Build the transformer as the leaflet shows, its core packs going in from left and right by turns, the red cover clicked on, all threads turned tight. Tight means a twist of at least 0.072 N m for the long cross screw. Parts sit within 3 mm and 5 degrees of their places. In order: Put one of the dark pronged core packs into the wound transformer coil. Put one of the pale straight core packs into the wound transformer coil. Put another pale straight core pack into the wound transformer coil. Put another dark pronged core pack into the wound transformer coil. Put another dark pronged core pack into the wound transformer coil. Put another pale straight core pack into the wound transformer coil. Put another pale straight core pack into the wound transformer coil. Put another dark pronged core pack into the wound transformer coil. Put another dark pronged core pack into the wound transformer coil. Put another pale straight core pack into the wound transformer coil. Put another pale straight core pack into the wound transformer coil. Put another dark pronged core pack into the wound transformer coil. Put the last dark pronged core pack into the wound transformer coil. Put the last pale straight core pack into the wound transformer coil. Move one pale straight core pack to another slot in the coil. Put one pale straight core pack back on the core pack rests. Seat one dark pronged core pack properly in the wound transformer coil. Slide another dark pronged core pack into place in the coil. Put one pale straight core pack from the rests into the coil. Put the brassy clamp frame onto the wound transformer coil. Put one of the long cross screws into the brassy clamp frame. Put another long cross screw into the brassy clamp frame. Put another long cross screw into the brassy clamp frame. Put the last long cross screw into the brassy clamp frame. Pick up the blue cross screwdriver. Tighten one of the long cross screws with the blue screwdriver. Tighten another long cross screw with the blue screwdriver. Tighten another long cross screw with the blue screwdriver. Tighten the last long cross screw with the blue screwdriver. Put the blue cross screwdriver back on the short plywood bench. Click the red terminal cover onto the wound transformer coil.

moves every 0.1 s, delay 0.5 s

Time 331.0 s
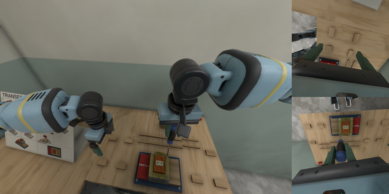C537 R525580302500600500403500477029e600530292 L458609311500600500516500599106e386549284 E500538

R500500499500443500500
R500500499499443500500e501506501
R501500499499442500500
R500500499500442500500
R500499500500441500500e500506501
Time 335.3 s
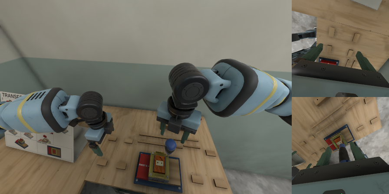C537 R524582300502600504589500454060e598539295 L458609311500600500516500599106e386549284 E500538

R498501496499461490500
R499501498496456489500
R500501499495455489500
R500500500495457490500
R500500500496462491500
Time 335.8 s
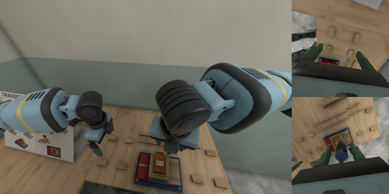C537 R521583293509597521596497472060e591532296 L458609311500600500516500599106e386549284 E500538

R500500500497477494500
R500500500499492498500
hold
hold
hold
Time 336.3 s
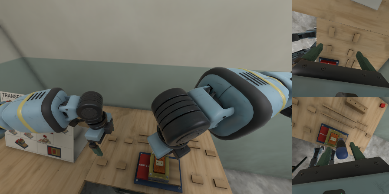C537 R520583292510597524585479548060e589532297 L458609311500600500516500599106e386549284 E500538

R502500500500500502500
R504500500500500503500
hold
hold
hold
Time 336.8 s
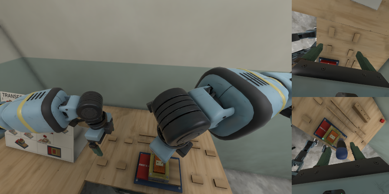C537 R520583292510597524572476566060e589532297 L458609311500600500516500599106e386549284 E500538

R500500500500500500460
R500500500500500500460
R500500500500500500460
R500500500500500500460
R500500500500500500470
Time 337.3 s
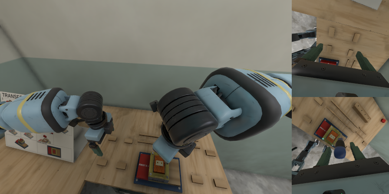C537 R521583292508597524572478566060e592533296 L458609311500600500516500599106e386549284 E500538

hold
hold
R501500503498500501500
R502499506496500501500
R503499508494500502500
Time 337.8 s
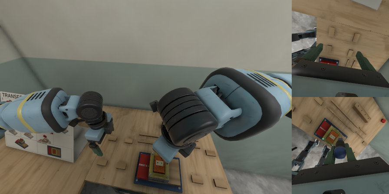C537 R521583292508597524572478566029e592533296 L458609311500600500516500599106e386549284 E500538

R504499510493500502500
R504499511492500503500
R504499511492500503500
R504500511492500502500e508503497
R503500510493500502500
R502500508495500502500
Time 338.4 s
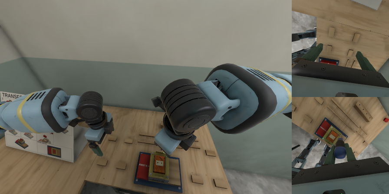C537 R522583295505598517573484567029e594534296 L458609311500600500516500599106e386549284 E500538

R502501505496500501500
R501501503
hold
hold
hold
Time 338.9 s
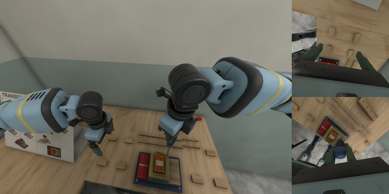C537 R524582301501600503573498568029e600536294 L458609311500600500516500599106e386549284 E500538

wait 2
R500502500500504500500
R500502500500523500500
R500502500501540500500
R500502500500531500500e500495499
R500502499499515500500
hold
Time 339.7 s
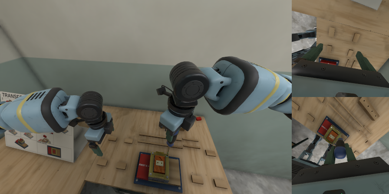C537 R524582302500600500573500568029e600537293 L458609311500600500516500599106e386549284 E500538

hold
R500502500500496500500
R500500500500491500500
R500491500500493500500
R500482498500495500500
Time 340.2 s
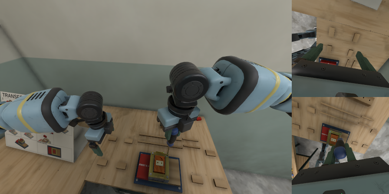C537 R524582302500600500594500535029e600536293 L458609311500600500516500599106e386549284 E500538

R498485490500488500500
R496494482500479500500
R496500478500474500500
R496500478500473500500
R496500478500474500500e495499502
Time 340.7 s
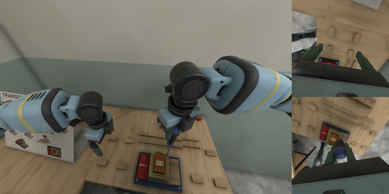C537 R524581302500600500591500542029e600536293 L458609311500600500516500599106e386549284 E500538

R496500477500474500500e495498502
R496500477500473500500e494501503
R496500479499475500500e493501503
R498501488499485500500
hold
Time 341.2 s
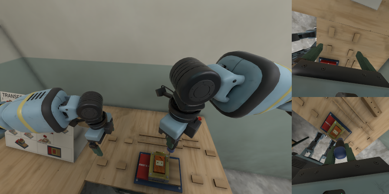C537 R523577293500600500569500573029e599535294 L458609311500600500516500599106e386549284 E500538

R500500500
hold
hold
R501504500
R502509499
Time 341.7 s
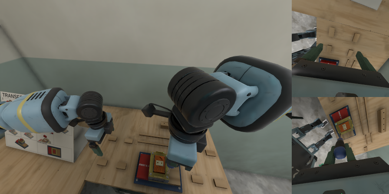C537 R521577282500600500531500595029e596535295 L458609311500600500516500599106e386549284 E500538

R501511499
R500509500500504500500
R500505500500522500500
R500504500500541499500
R500504500500550500500e501491498
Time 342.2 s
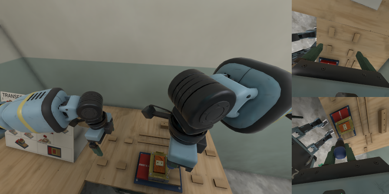C537 R521579282500600500531500595029e596536295 L458609311500600500516500599106e386549284 E500538

R501504500500552500500
R501504500500553500500
R500504500500553500500
R500504500500552500500e501491498
R500504499500549500500
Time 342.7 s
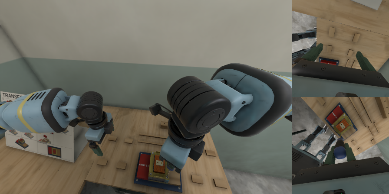C537 R521581282500600500567500575029e596537295 L458609311500600500516500599106e386549284 E500538

R500504499500531500500
R500504499500512500500
hold
hold
R501503500499521500500
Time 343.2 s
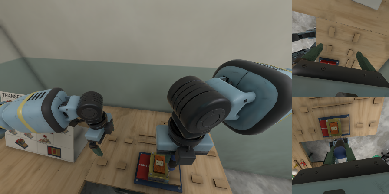C537 R521581282500600500599500487029e597531294 L458609311500600500516500599106e386549284 E500538

R501503500500543500500
R501502500500552500500e502491497
R501501500500552500500
R500501500500552500500e501489497
R500501500500553500500
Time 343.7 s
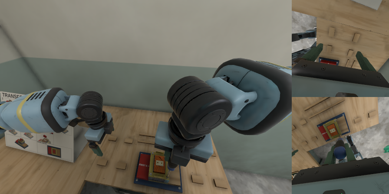C537 R521581282500600501594500465029e597529294 L458609311500600500516500599106e386549284 E500538

R500501499500552500500e500489497
R500501499501551500500
R500501499500552500500e499488496
R500501500500552500500
R500501500500552500500
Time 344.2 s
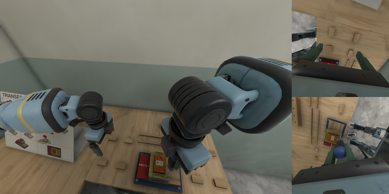C537 R522581282500600500524500403029e598524292 L458609311500600500516500599106e386549284 E500538

R500501500500552500500e498487495
R500501500500552500500
R500501500501552500500
R500502500501552500500
R500501500500549500500e496486494
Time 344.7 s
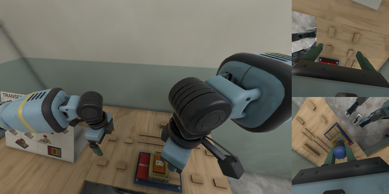C537 R522581282500600500433500426029e598519290 L458610311500600500516500599106e386549284 E500538

R500497500500530500500
R500494500500506499500
R500494500500478500500
R500497500500454500500
R501500501500444500500
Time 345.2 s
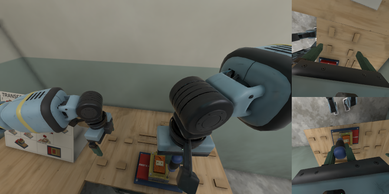C537 R521581282500600500401500514029e597512288 L458609311500600500516500599106e386549284 E500538

R500500501499442500500e502514506
R500500500499443500500
R500500500500443500500
R500500500500442500500e500513505
R500500501499442500500
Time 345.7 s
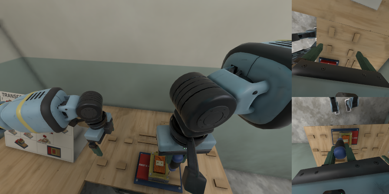C537 R522579282500600500401500485029e597511287 L458609311500600500516500599106e386549284 E500538

R499500501499442500500e500510504
R500501500499442500500
R500499500500443500500
R500499500500442500500
R499500500500442500500e499512504
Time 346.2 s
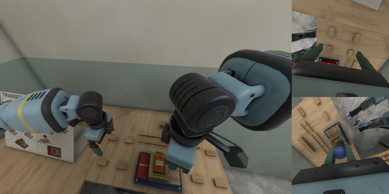C537 R522579282500600500467500406029e598520291 L458609311500600500516500599106e386550284 E500538

R499500500499443500500
R499500500499443500500e499510503
R500500500500443500500
R500500500500442501500e499511502
R500500500499442500500
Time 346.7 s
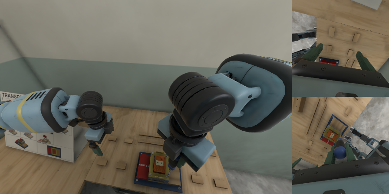C537 R521579282500600500576500435029e597528293 L458609311500600500516500599106e386549284 E500538

R500500500499442500500e498509502
R499500499500442500500
R499500499500443500500
R500501500499447500500e498511502
R500504500499466500500
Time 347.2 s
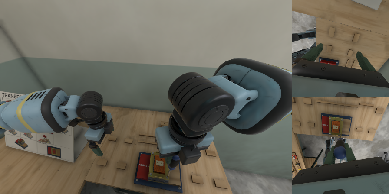C537 R521579282500600500596500527029e597533294 L458609311500600500516500599106e386549284 E500538

R500507500500488500500
R500505500
R500502500500500500500
hold
hold
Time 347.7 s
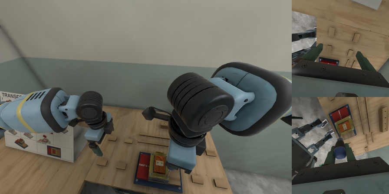C537 R521579282500600500528500596029e595539296 L458609311500600500516500599106e386549284 E500538

R500502500500524500500
R501502500500549500500e503493498
R501502500501557500500
R500502500501558500500
R500502501500559500500e502490498
R501502501500559500500
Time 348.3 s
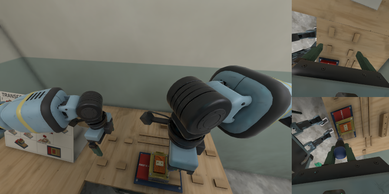C537 R521581282500600500528500596029e595540296 L458609311500600500516500599106e386549284 E500538

R501502500500558500500
R500502500501558500500e502491498
R500502500500559500500
R500503500500559500500e502488497
R500503500500559500500
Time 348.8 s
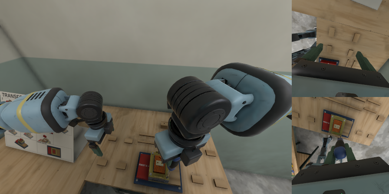C537 R521581282500600500598500522029e596535295 L458609311500600500516500599106e386549284 E500538

R500502499501559500500
R500503499501558500500
R500503500500559500500e502490497
R500503500500559500500
R500503500501558500500e501486497
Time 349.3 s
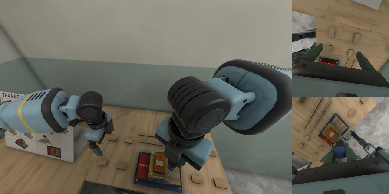C537 R521581282500600500565500424029e597530294 L458609311500600500516500599106e386549284 E500538

R500503499501558500500
R500503500501560500500
R500503500501559500500e499488496
R500503500501559500500
R500503500501559500500
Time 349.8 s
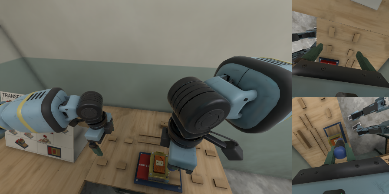C537 R521581282500600500463500407029e597524292 L458609311500600500516500599106e386549284 E500538

R500502500501554500500e499486495
R500499500501535500500
R501495500500509500500
R501494501500478500500
R500497501500455500500
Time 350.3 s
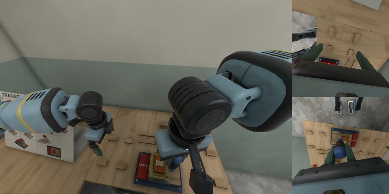C537 R521581282500600500400500490029e597517290 L458609311500600500516500599106e386549284 E500538

R500500500499445500500e501513505
R500500500499442500500
R500500500500442500500
R500500500500442500500e500512505
R500500500499442500500
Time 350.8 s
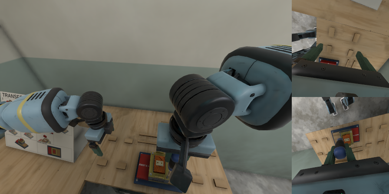C537 R522580282500600500400500507029e597514288 L458609311500600500516500599106e386549284 E500538

R500500501499442500500
R500500501500443500500e499510503
R500500500500442500500
R500500500499442500500
R499500500499442500500e499513504
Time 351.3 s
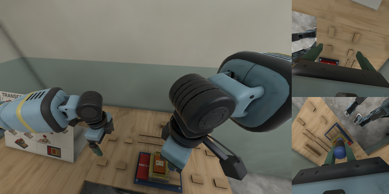C537 R522580282500600500447500415029e598522291 L458609311500600500516500599106e386549284 E500538

R499500500500442500500
R499500500500442500500e498510503
R500500500500442500500
R500500500499443500500
R500500500499442500500e499509502
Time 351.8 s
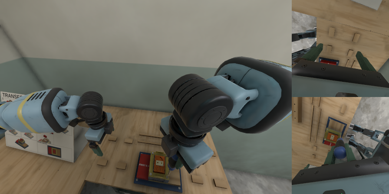C537 R522580282500600500551500414029e597529293 L458609311500600500516500599106e386549284 E500538

R499499500500442500500
R499500500500443501500
R500500500499443500500e499511502
R500500499499442500500
R500500499500445500500
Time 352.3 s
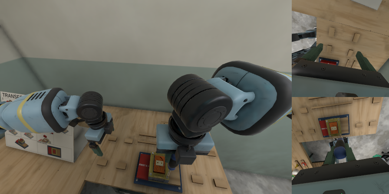C537 R521580282500600500600500505029e596535295 L458609311500600500516500599106e386549284 E500538

R500504500500466500500e500505500
R500507500500489500500e501504500
R500506500500498500500e501503500
hold
hold
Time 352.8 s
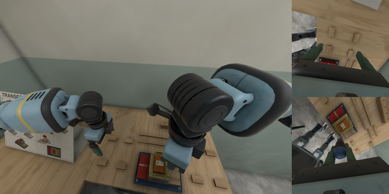C537 R521580282500600500542500591029e595540296 L458609311500600500516500599106e386549284 E500538

hold
R500502500500525500500
R500502501500549500500
R500502501500558500500
R501502500500559500500e503491498
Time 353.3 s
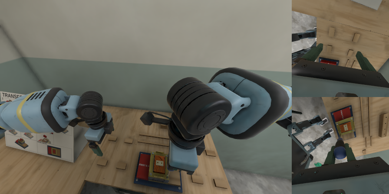C537 R521581282500600500523500597029e595542296 L458609311500600500516500599106e386549284 E500538

R501502500501559500500
R500502500501559500500
R500502500500559500500e502490498
R500503500500559500500
R500502500500559500500
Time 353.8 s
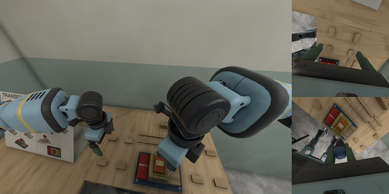C537 R521581282500600500579500562029e595541296 L458609311500600500516500599106e386549284 E500538

R500502500500558500500e501489497
R501503500500559500500
R501503499501560500500
R500503499501559500500
R500503500500558500500e501489497
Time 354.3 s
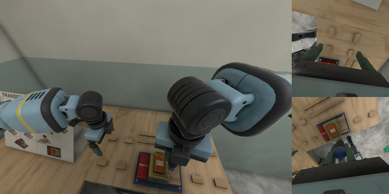C537 R521581282500600500591500458029e596535295 L458609311500600500516500599106e386549284 E500538

R500503500500559500500
R500503500501559500500
R500503500501558500500
R500503500501558500500e501488497
R500503500501559500500
